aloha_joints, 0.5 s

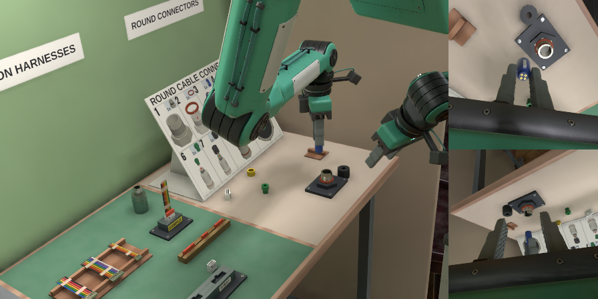R joints -8 28 -79 119 -36 -85 81, 210 -58 955, 56 0 -83, 0 100 0, 45. L joints 25 5 -66 83 25 -89 122, 421 -66 918, 0 -1 -100, -85 52 0, 18. Torso joints 945. Base. Camera -498 709 1528, 78 -43 -46, -52 -85 -9
[0.440, 0.081, -1.157, 1.453, 0.434, -1.562, 2.135, 0.17, -0.131, 0.489, -1.372, 2.079, -0.631, -1.479, 1.422, 0.41, 0.945, 0.000, 0.000, 0.000]

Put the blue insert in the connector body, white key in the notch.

[0.452, 0.146, -1.287, 1.523, 0.476, -1.520, 1.895, 0.14, -0.131, 0.489, -1.372, 2.079, -0.630, -1.479, 1.421, 0.41, 0.945, 0.000, 0.000, 0.000]
